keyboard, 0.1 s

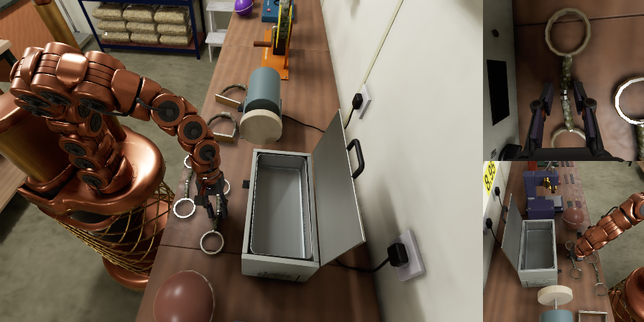R -72 691 332, 13 91 -39, -98 17 7, 32. Camera 714, 0 80 61, 100 0 0

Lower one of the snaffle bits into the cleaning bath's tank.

> a1 x32
